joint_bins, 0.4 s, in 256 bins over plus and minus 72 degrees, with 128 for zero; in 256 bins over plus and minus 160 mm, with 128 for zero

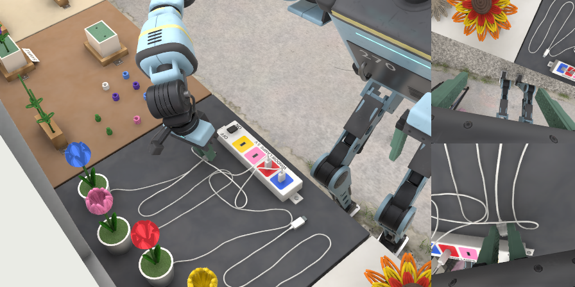R joints 134 45 -112 94 -66 78 36, 506 -233 819, -24 17 -96, 10 -98 -20, 15. L joints 160 44 -94 102 -59 106 -119, 449 219 1101, 0 0 -100, 0 -100 0, 110. Torso joints 323. Base. Camera 945 307 1718, -41 -47 -78, -69 72 -7

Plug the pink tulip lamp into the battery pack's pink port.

125 153 140 161 115 98 93 19 128 128 128 128 128 128 128 255 128 128 128 128
